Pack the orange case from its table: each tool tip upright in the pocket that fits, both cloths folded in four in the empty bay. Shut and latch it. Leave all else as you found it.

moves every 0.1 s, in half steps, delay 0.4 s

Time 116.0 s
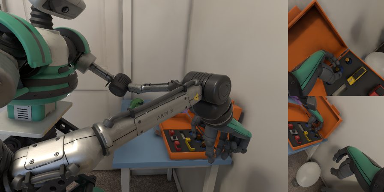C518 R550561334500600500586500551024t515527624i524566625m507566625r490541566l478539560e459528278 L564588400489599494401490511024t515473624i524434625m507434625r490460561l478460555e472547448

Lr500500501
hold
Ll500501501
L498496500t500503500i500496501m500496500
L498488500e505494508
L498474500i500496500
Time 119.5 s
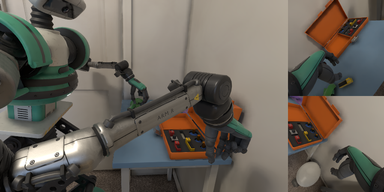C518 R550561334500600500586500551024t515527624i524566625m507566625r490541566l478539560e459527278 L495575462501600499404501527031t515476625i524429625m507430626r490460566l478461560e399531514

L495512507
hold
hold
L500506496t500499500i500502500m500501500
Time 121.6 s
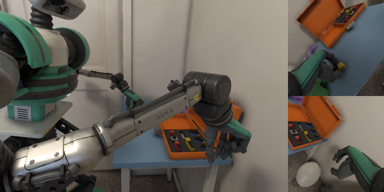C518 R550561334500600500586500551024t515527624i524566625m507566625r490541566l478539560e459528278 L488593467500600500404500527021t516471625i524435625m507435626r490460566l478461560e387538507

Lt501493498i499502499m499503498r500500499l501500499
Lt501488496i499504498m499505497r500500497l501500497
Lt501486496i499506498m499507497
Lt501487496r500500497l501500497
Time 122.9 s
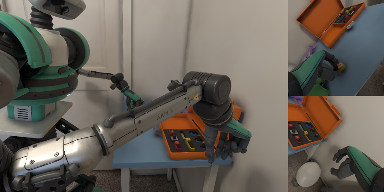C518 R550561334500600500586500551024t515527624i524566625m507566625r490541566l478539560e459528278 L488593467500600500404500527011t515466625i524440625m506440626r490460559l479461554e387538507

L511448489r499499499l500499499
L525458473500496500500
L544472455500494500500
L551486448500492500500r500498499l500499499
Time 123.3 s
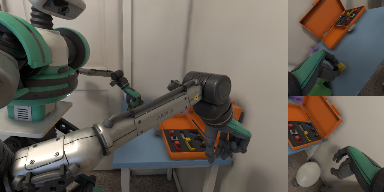C518 R550561334500600500586500551024t515527624i524566625m507566625r490541566l478539560e459528278 L488587467500600500404500527011t515466624i524440625m506440626r491460557l479460552e387537507

L549494455500492500500e586504511
L546496457498492500500e568556479
L549496449498492500500e568584459
L556498440500490498500e580586443
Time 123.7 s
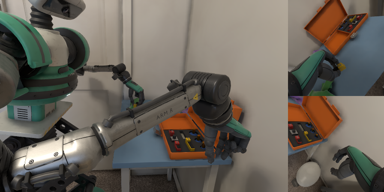C518 R550561334500600500586500551024t515527624i524566625m507566625r490541566l478539560e459528278 L494578462500600500403500524011t515466624i524440625m506440626r490459556l478459551e397534512

L564496435500490498500
L563496433500490500500
L564494435500490500500
L562496435500490498500
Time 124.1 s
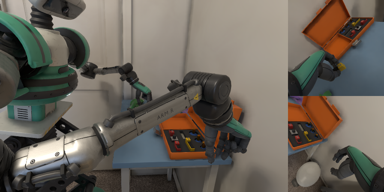C518 R550561334500600500586500551024t515527624i524566625m507566625r490541566l478539560e459528278 L504577452499600500402499518011t515466624i524440625m506440626r490457556l478458551e415542509

L562496437500490498500
L562496437500490498500
L564496437500490498500
L564498437500490500500
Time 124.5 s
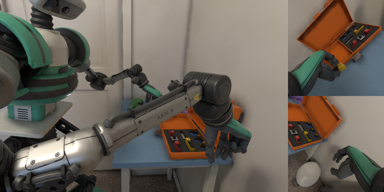C518 R550561334500600500586500551024t515527624i524566625m507566625r490541566l478539560e459528278 L518577439499600500400499510011t515466624i524440625m506440626r490457556l478458551e434555495

L562496437500490500500
L560496437500490498500
L554502444498490498500
L545508455498492498500e536482456
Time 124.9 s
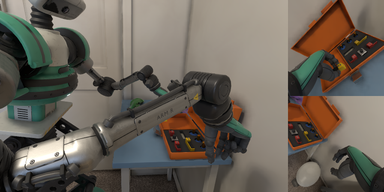C518 R550561334500600500586500551024t515527624i524566625m507566625r490541566l478539560e459528278 L532576425500600500400500502011t515466624i524440625m506440626r490457556l478458551e449559480

L531516471500494498500e522486478
L517524486500496498500e507496489
L506530495
L500530500
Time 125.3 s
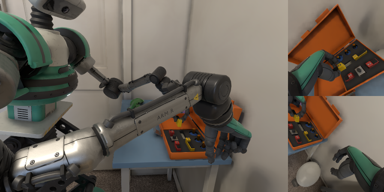C518 R550561334500600500586500551024t515527624i524566625m507566625r490541566l478539560e459528278 L545576412499600500400499495011t515466624i524440625m506440626r490457556l478458551e461556465

L498526502
L498518502
L500508500
hold
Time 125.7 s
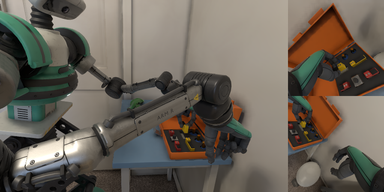C518 R550561334500600500586500551024t515527624i524566625m507566625r490541566l478539560e459528278 L549581407500600500400500492011t515466624i524440625m506440626r490457556l478458551e464555461

L500500500
hold
hold
hold
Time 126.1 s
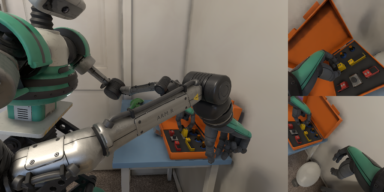C518 R550561334500600500586500551024t515527624i524566625m507566625r490541566l478539560e459528278 L549585408500600500400500492011t515466624i524440625m506440626r490457556l478458551e463556461

L500502502498498500500
L500504502498496500500
L498504502
L498504500500498498500
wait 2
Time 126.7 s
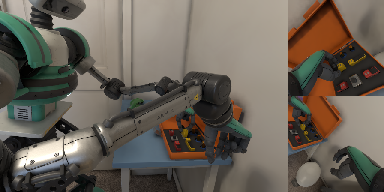C518 R550561334500600500586500551024t515527624i524566625m507566625r490541566l478539560e459528278 L549585408500600499400500491011t515466624i524440625m506440626r490457556l478458551e463556461

hold
L500500500
L500502500500502500500
L500504500
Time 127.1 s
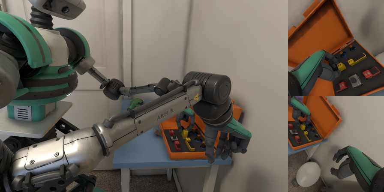C518 R550561334500600500586500551024t515527624i524566625m507566625r490541566l478539560e459528278 L549586408501600499401501490011t515466624i524440625m506440626r490457556l478458551e462557461

L500506500
L500504500
L500504500
hold
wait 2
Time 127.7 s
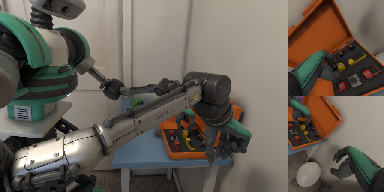C518 R550561334500600500586500551024t515527624i524566625m507566625r490541566l478539560e459528278 L549587408501600499400501490011t515466624i524440625m506440626r490457556l478458551e462557461

L498500500
L498502500
L500504500
L500504500
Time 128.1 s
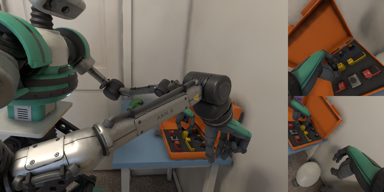C518 R550561334500600500586500551024t515527624i524566625m507566625r490541566l478539560e459528278 L549588408501600499400501490011t514466624i524440625m506440626r490457556l478458551e462557461

hold
hold
Lt500489497i499506498
hold
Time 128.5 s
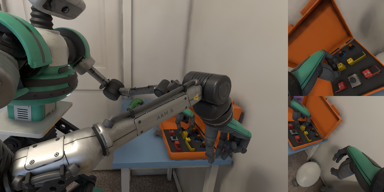C518 R550561334500600500586500551024t515527624i524566625m507566625r490541566l478539560e459528278 L549588408501600499400501490011t514466624i524440625m506440626r490457556l478458551e461557461

Lt500492498i499505499m500505498
Lt500497499i500501499m500502499
Lt501500500i500499500m500499500
Lt500501500i500498500m500498500
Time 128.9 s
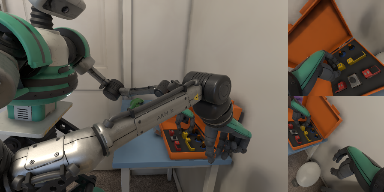C518 R550561334500600500586500551024t515527624i524566625m507566625r490541566l478539560e459528278 L549589408501600499400501490011t514467624i524440625m506440626r490457556l478458551e461557461

Lt500501500i500497500m500498500
Lt500502500i500497500m500498500
Lt500505500i500495500m500494500r500501502l500501501
Lr500503503
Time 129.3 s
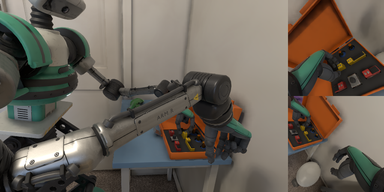C518 R550561334500600500586500551024t515527624i524566625m507566625r490541566l478539560e459528278 L549589408501600499400501490014t514468625i524439625m506439626r490457556l478458551e461557461

L500500500i500497500r500500505l500501504
Lm500499499r500501504l501503505
Ll501501506
Lt501501500r500499504
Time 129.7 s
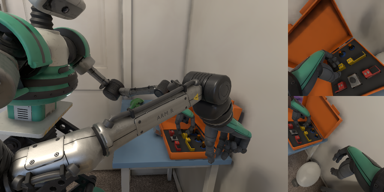C518 R550561334500600500586500551024t515527624i524566625m507566625r490541566l478539560e459528278 L549589408501600499400501490021t514471625i524435625m506435626r490458557l478459551e461557461

Lr500499504l500499503
hold
hold
L500494500r500501501l501501501
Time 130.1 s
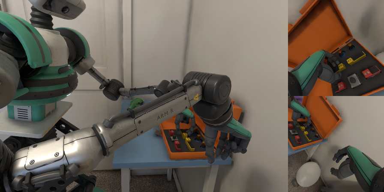C518 R550561334500600500586500551024t515527624i524566625m507566625r490541566l478539560e459528278 L549589408501600499400501490025t514473625i524433625m506433625r490459561l478461557e461557461

L500490500
L500482500
L498476500
L498466500
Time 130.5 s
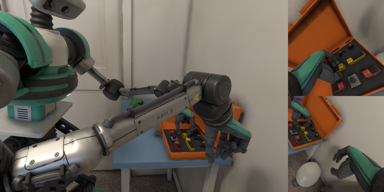C518 R550561334500600500586500551024t515527624i524566625m507566625r490541566l478539560e459528278 L549589408501600499400501490026t515474625i524433625m506433625r490458565l478460559e461557461

L498460502
L498452504
L495448513
L485448532
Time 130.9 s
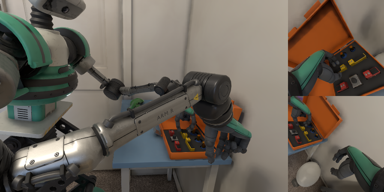C518 R550561334500600500586500551024t515527624i524566625m507566625r490541566l478539560e459528278 L549584408501600499400501490026t515474625i524433625m506433625r490459566l479461560e462557461

L477454549
L471456563502502502500e487492552
L467456570e484490556
L467458570e480492554
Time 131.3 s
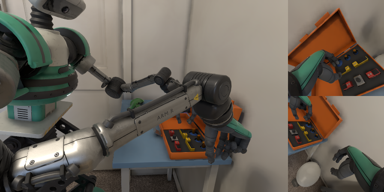C518 R550561334500600500586500551024t515527624i524566625m507566625r490541566l478539560e459528278 L548574410501600499400501490026t515474625i524433625m506432625r490459566l479461560e464554462

L469462564
L477470549
L485482532500502502500
L494492515
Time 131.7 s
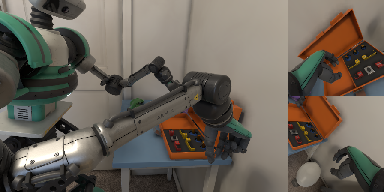C518 R550561334500600500586500551024t515527624i524566625m507566625r490541566l478539560e459528278 L542564423501600500400501491026t515474625i524433625m506432625r490459566l479461560e461553472

L499496506
hold
hold
B499500501
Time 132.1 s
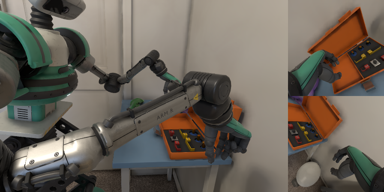C518 R550561334500600500586500551024t515527624i524566625m507566625r490541566l478539560e459528278 L537559432500600500400500492026t515474625i524433625m506432625r490459566l479461560e458552480

B494502510
B485505526
B476508542
B468510555
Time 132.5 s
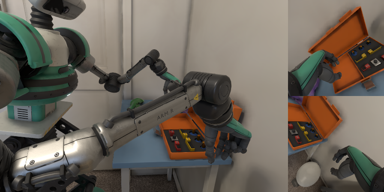C518 R550561334500600500586500551024t515527624i524566625m507566625r490541566l478539560e459528278 L537559433500600500400500492026t515474625i524433625m506432625r490459566l479461560e457552480

L492496502 B463511563
B462511564
B466510559
B472508548
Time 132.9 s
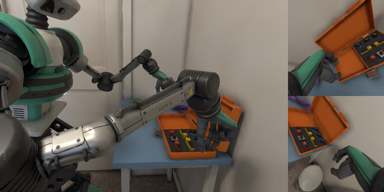C518 R548561349500600500581500559024t515527624i524566625m507566625r490541566l478539560e461528283 L526559446500600500401500483026t515474625i524433625m506432625r490459566l479461560e445552485

B481506533
B492503515
hold
hold
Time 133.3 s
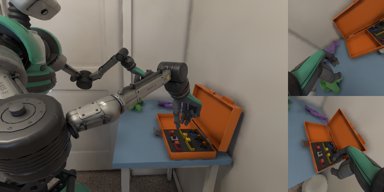C518 R536560379501600500569500572024t515527624i524566625m507566625r490541566l478539560e464528298 L497558470500600500406500465026t515474625i524433625m506432625r490459566l479461560e411552494

hold
hold
hold
L500500500
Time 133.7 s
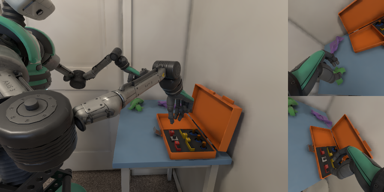C518 R534561385500600500566500575024t515527624i524566625m507566625r490541566l478539560e464528303 L491559475500600500408500462026t515474625i524433625m506432625r490459566l479461560e400552495

hold
hold
hold
R492500510t500497500i500503500m500503500 L497500503t500502500i500497500m500498500
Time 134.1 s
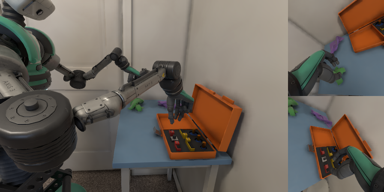C518 R533561385500600500566500575024t515527624i524566625m507566625r490541566l478539560e464528303 L490559475500600500408500462026t515474625i524433625m506432625r490459566l479461560e400552495

R485502523500498500500t500491500i500509500m500509500 L497500505500502500500t500508500i500492500m500492500
R473506541500496500500t500490500i500510500m500510500 L496502509500504500500t500509499i500491500m500491500
R464506554500494500500 L493504513500506500500
R458508565500492500500 L492506519500506500500t500503500
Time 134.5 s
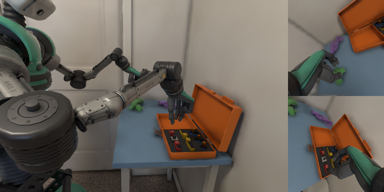C518 R533561385500600500566500575024t515527624i524566625m507566625r490541566l478539560e464528303 L491559475500600500408500462026t515474625i524433625m506432625r490459566l479461560e400552495

R455508570500492500500 L491506523500508500500
R454508574500492500500 L488510526500510500500
R454508574500492500500 L486512528500510500500
R452510572500492500500 L486512530500512500500
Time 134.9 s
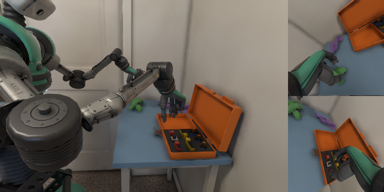C518 R527562394500600500564500577043t515518624i524576625m507576625r490541566l478539560e465530306 L490560477500600500406500465044t515483624i524424625m506424625r490459566l479461560e398552497

R454510572500492500500 L485512532500512500500
R458510573500492500500 L485510534500512498500
R462514576500492500500 L485512534500512500500
R467518577500492500500e512512558 L485512534500512500500
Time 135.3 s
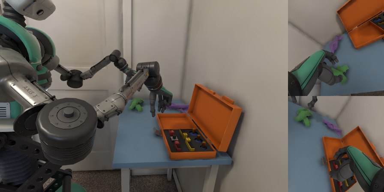C518 R517564410500600500559500581044t515517624i524577625m507577625r490541566l478539560e469534314 L487562482500600500404500472045t515483625i524423625m506423625r490459566l479461560e393552500

R471520578500494500500e512510560 L485512534500512500500
R475520579502494498500 L485512534500514500500
R475522579502494498500 L485512532500514500500
R475520579500492500500 L486510530500512500500
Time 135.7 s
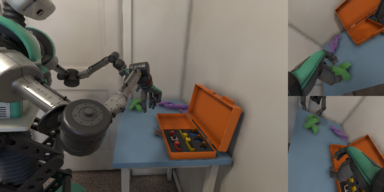C518 R508568426500600500554501584045t515517624i524577625m507577625r490541566l478539560e471539325 L484564490500600500402500481045t515483625i524423625m506423625r490459566l479461560e386551503

R475522579500492500500 L486510530500510500500
R477522579500494498500 L488510526500510500500
R477522579502494498500 L489508524500508500500
R478520575502494500500 L492506519500506498500
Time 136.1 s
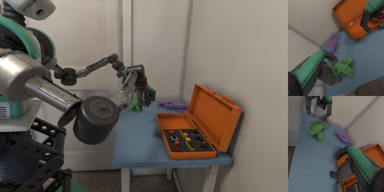C518 R503572443500600500550500587045t515517624i524577625m507577625r490541566l478539560e473542339 L481567497500600500400500491045t515483625i524423625m506423625r490459566l479461560e380550506

R480518567500494498500 L493506515500506500500
R483514550500496498500 L496504509
R489508532 L497500505500502500500
R497504516 L498500502
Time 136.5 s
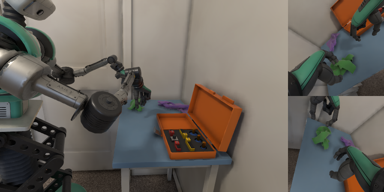C518 R498577461500600500545501589045t515517624i524577625m507577625r490541566l478539560e472543355 L478569502500600500400500497045t515483625i524423625m506423625r490459566l479461560e375549507

R499500504
hold
hold
L501510496500500498500t500496500i500503500m500502500
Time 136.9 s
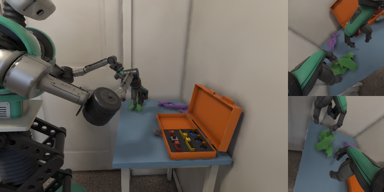C518 R495580470500600499543501590045t515517624i524577625m507577625r490541566l478539560e470543365 L477570504500600500400500500045t515483625i524423625m506423625r490459566l479461560e374548508

L502522490499498496500t500494500i500505500m500505500
L504540482499494494500t500495500i500505500
L505554477500490492500i500501500m500501500
L505562477500490490500t500493499i500503500m500502500r500500499l500499499
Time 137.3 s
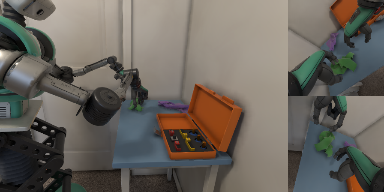C518 R495580471500600500543500590045t515517624i524577625m507577625r490541566l478539560e470543366 L477570504500600500400500500045t515483625i524423625m506423625r490459566l479461560e374548508

L504558480502492492500t500499500i500501500m500501500r500501500l500499500
L503550486501494494500t500501500
L501540494r500500501
L500532498l500501500
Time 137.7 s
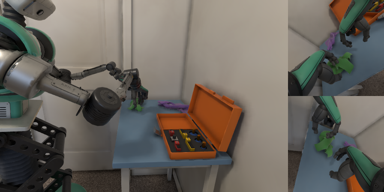C518 R495580470500600500543500590045t515517624i524577625m507577625r490541566l478539560e470543366 L479580500505600500400505495035t515478625i524428625m506427625r490459566l479461560e371552505

L500526500
L500520500
L498512500
L498506500
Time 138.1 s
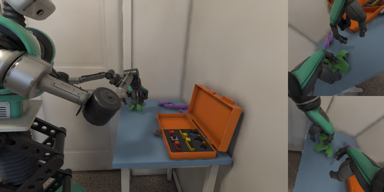C518 R495580470500600500543500590045t515517624i524577625m507577625r490541566l478539560e470543366 L479590498509600500401509492033t515477624i524429625m506428625r490460566l479460560e368556502

hold
L500500500
hold
hold
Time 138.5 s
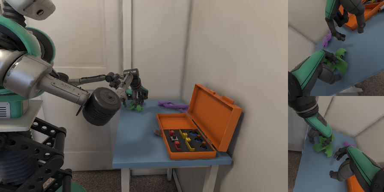C518 R495580470500600500543500590045t515517624i524577625m507577625r490541566l478539560e470543366 L479594498509600501401509492034t515478624i524429625m506428625r490460566l479461560e367557500

Lm500500501
hold
hold
Lm500501500
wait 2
L500500500500498500500
L500502498500494500500
L500504498500490500500
L500504498500488500500m500500499
L501504496500486500500
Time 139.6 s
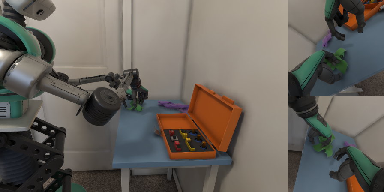C518 R495580470500600500543500590045t515517624i524577625m507577625r490541566l478539560e470543366 L479594498509600501401509492033t515478624i524429625m506429626r490460566l479461560e367557500

L499504496500486500500
L498504498500490500500
L500504498
L500502500500498500500m500499500
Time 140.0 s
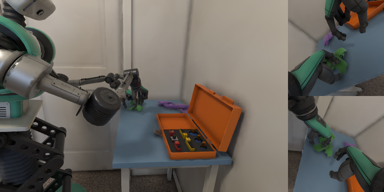C518 R495580470500600500543500590045t515517624i524577625m507577625r490541566l478539560e470543366 L479595497509600501402509484033t515478624i524429625m506429625r490460566l479461560e367559499

Li500499500
hold
Lm501500501
Lt500496500i500504500m500503501
